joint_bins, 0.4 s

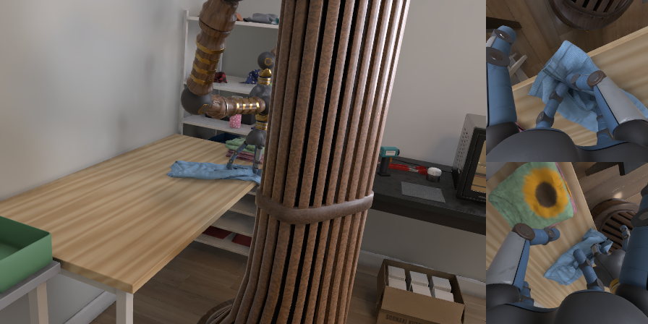R joints 49 90 -127 111 75 -55 -75, 575 -270 984, 0 0 -100, -78 62 0, 43, tips 0 -31 179, 144 0 159, 0 32 179, -146 0 157. L joints 1 31 -81 81 32 -95 44, 418 -155 817, -7 12 -99, -84 53 13, 0, tips 0 11 177, 115 0 177, 0 -8 176, -115 0 177. Torso joints 557. Base. Camera -981 888 1427, 78 -54 -32, -54 -83 9

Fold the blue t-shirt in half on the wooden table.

128 128 128 128 128 128 128 57 128 128 128 128 128 128 128 128 128 128 128 128 122 131 134 122 132 128 130 0 128 137 134 138 128 123 128 115 138 118 128 123 128 128 128 128
